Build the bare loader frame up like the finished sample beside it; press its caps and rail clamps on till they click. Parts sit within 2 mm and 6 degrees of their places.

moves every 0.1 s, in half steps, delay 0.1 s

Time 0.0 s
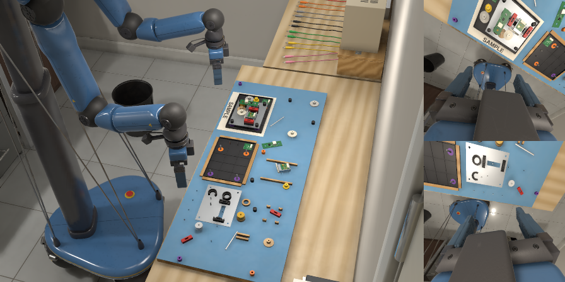C544 R457800524500600500506500400094e391765562 L485800645500600500506500400094e410756667

hold
B501500498
B505499494
B511498489
B517497483
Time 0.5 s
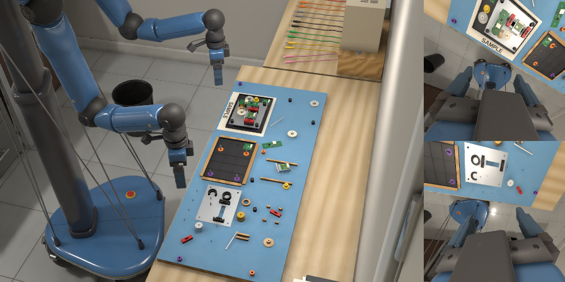C544 R457799523500600500504500400094e391765561 L486799643500600500504500400094e411756666

B521496478
B525495474
B528494470
B531494467
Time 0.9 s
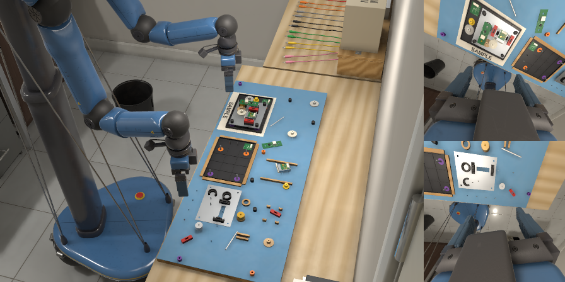C544 R460800514500600500497500400094e396765558 L498800632500600500497500400094e422756661

B533493465
B534493464
B534493463
B533493464
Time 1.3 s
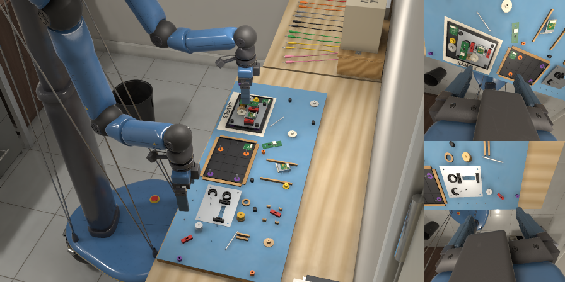C544 R462800498500600500485500401094e405765549 L514800610500600500485500401094e445756647

B532493465
B530494468
R497498500 L497498500 B527495471
B524495474
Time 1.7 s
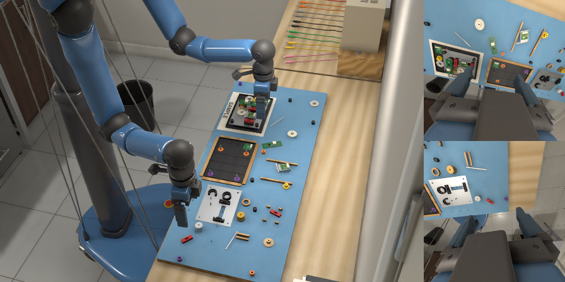C544 R463800485500600500475500403094e411765541 L526800591500600500475500403094e461756636

B520496479
B515497484
B510498489
hold
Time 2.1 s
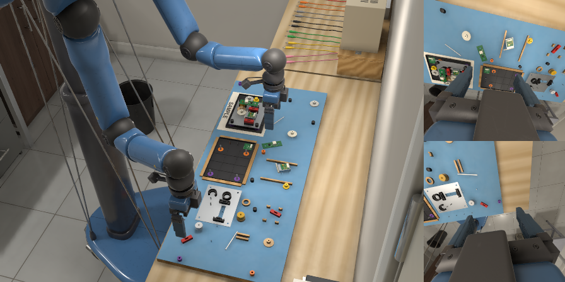C544 R462800478500600500470500405094e413765537 L531800581500600500470500405094e468756628

hold
hold
hold
hold
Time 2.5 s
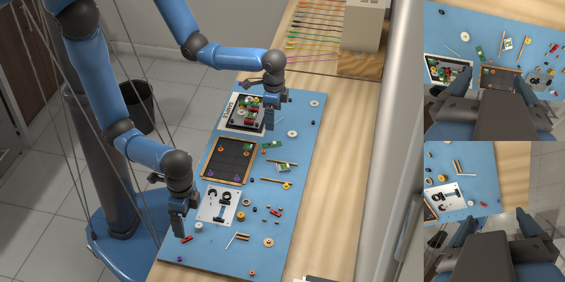C544 R462800479500600500470500405094e413765537 L530800581500600500470500405094e468756628

hold
R521506492500500500460 L512504513500502500460
R543512485500500500460 L523506534500504500460
R567518476500500500460 L539508559500506500460
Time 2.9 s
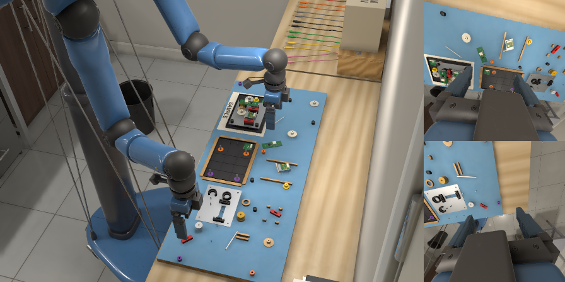C544 R467801477500600500470500405094e416764535 L533800585500600500468500405094e469756630

R589524469 L551512578500508500500
R604528464500500500460 L559514590500508500500
R610528461500500500460 L563514594500510500460
R607528461499500499472 L565514595501510499460
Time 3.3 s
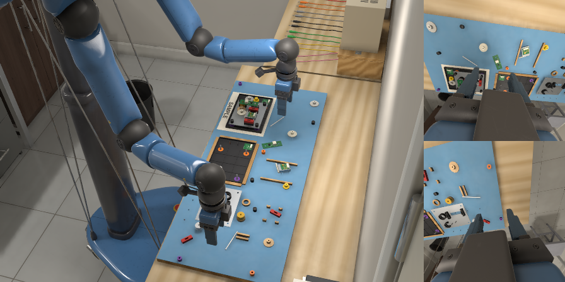C544 R485806470499600501470500405047e427760527 L544803601500600500463499407060e472756635

R597526466 L563516594501510499472
R574518475 L561516594500510500500
R550510483 L564512597500510500500
R525506490 L564512597501510499500
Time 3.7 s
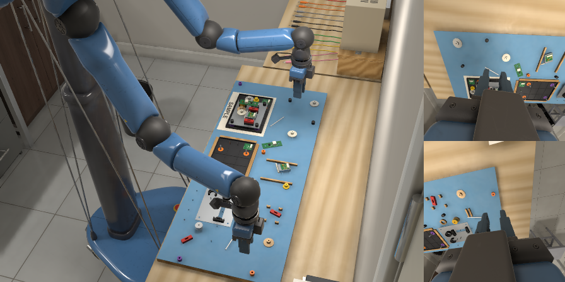C544 R505812463499600500470500405026e445747515 L560807625499600499455499411024e483752643

L562514596501510499500
R500498500 L558514592501508499500
L553514582501506499500
L540514560501506499500
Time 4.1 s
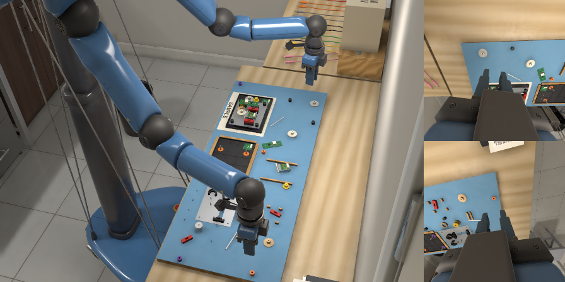C544 R506812463500600500470500405026e445746514 L573810645500600500449500414024e494744651

L528510538500506500500
R499500499 L512506519500504500500
L503500505501502499500
hold
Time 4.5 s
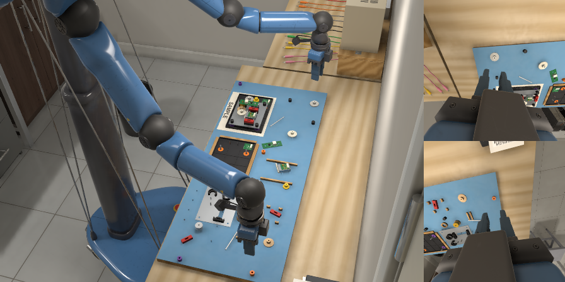C544 R506812463500600500470500405026e445746514 L577812650500600500446500416024e498740653

hold
L499500499
hold
R500504500 L500504500
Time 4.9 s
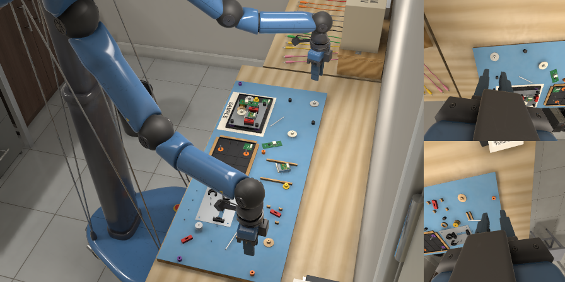C544 R506812463500600500470500405026e445746514 L577812650500600500446500416024e498740653

R500514500e500514500 L500514500e500514500
R500528500e500532500 L500528500e500532500
R499540501e500542500 L499540501e500542500
R500550500e500540500 L500550500e501538501
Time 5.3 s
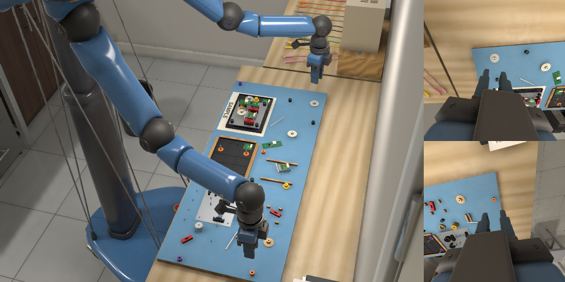C544 R506817463500600500470500405026e445750514 L577817650500600500446500416024e498744653

R500550500e501538499 L500550500e503536500
R500542500e500538500 L500542500e500538500
R500536500e500538500 L500536500e500540500
R500534500e500540500 L499534499e500540500
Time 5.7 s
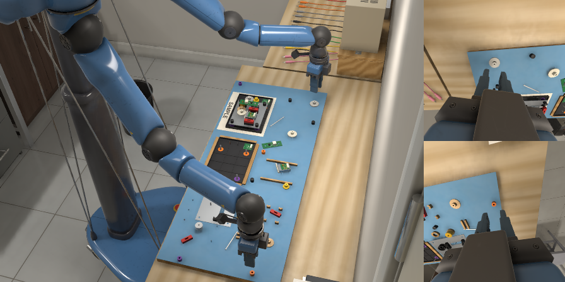C544 R506829463500600500470500405026e446760514 L577829650500600500446500416024e499754653

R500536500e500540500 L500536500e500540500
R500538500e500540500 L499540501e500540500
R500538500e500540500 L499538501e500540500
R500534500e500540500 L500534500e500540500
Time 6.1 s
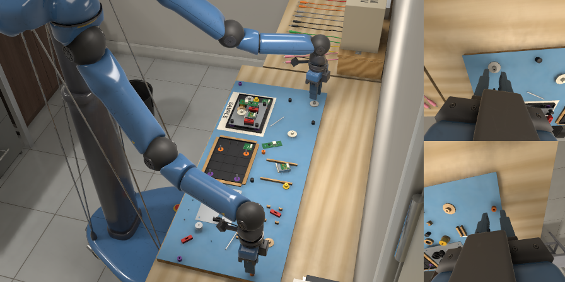C544 R506837463500600500470500405026e446769514 L577837650500600500446500416024e499763653

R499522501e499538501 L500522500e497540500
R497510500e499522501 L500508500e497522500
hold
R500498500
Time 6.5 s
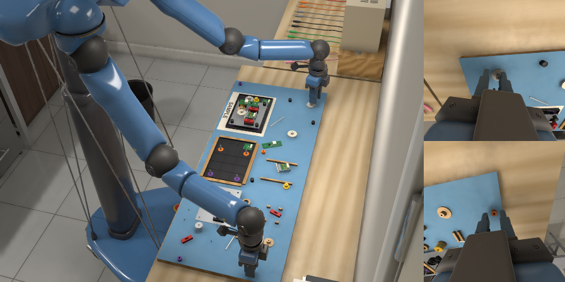C544 R506840463500600500470500405026e445775515 L577840650500600500446500416024e498769653

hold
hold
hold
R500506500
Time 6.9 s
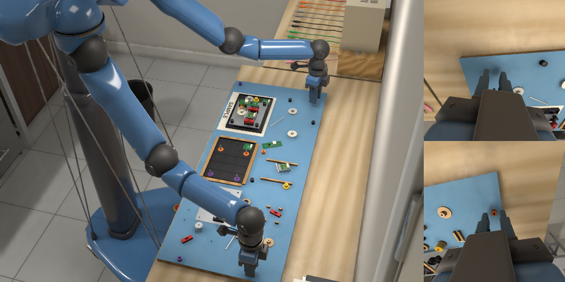C544 R506840463500600500470500405026e445774514 L577840650500600500446500416024e498768653

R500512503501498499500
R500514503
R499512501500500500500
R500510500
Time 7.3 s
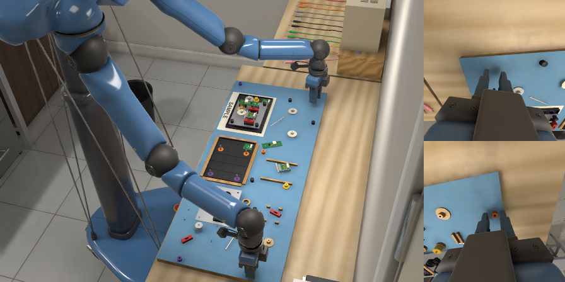C544 R506843463500600500470500405026e446774514 L577840650500600500446500416024e498768653

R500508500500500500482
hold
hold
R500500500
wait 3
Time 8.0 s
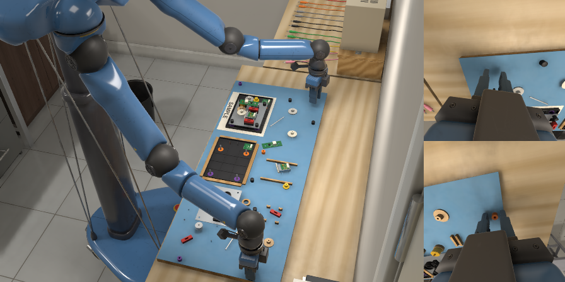C544 R506844463500600500470500405026e446774514 L577840650500600500446500416024e498768653

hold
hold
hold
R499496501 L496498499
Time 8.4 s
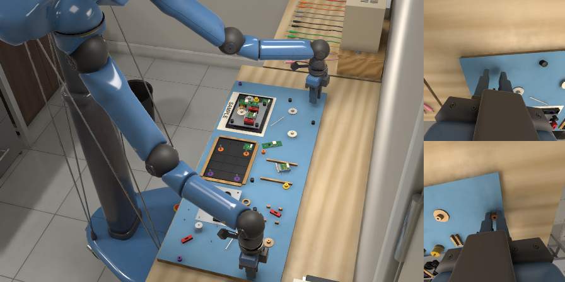C544 R506844463500600500470500405012e446774514 L577840650500600500446500416024e498768653

R497478503 L483488493
R496456513 L465482485
R491446549 L455490481
R485448586 L452504481
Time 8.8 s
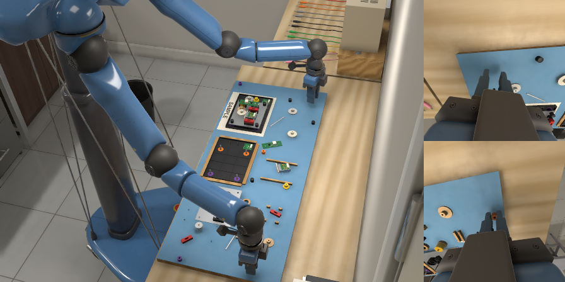C544 R506839464500600500470500405012e445775516 L573838648500600500446500416024e494773652

R481468612 L470510489
R479488626 L491510498
R479498632 L500508500
R479502632 L501506499
